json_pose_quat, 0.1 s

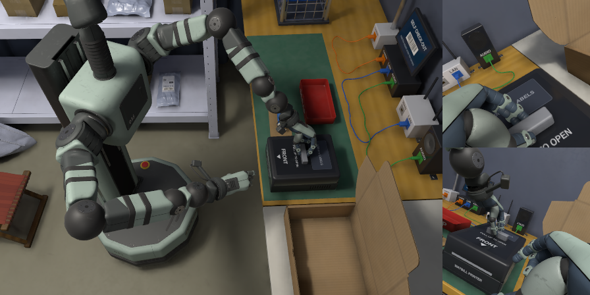R 526 -78 928, 6 62 -78, 86 37 36, 31, tips 13 9 105, 12 69 105, 5 37 62, -9 34 56. L 675 96 892, 16 -40 -90, -92 -40 1, 11, tips 13 -27 104, 19 -51 105, 6 -51 105, -8 -34 51. Base. Camera 696 -671 1995, -21 52 -83, 93 36 -2
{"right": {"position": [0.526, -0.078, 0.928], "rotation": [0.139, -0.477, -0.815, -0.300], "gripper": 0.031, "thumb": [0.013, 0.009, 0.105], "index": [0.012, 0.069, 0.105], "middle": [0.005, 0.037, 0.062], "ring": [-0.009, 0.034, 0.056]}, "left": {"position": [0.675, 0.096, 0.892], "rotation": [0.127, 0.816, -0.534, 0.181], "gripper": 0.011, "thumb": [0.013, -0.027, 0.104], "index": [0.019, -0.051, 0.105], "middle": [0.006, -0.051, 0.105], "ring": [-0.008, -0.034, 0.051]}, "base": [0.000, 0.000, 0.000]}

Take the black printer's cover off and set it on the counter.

{"right": {"position": [0.525, -0.078, 0.929], "rotation": [0.138, -0.476, -0.815, -0.301]}, "left": {"position": [0.675, 0.096, 0.900], "rotation": [0.127, 0.815, -0.535, 0.184], "gripper": 0.000, "thumb": [0.018, -0.064, 0.081], "index": [0.016, -0.028, 0.094], "middle": [0.003, -0.030, 0.093], "ring": [-0.008, -0.034, 0.049]}}
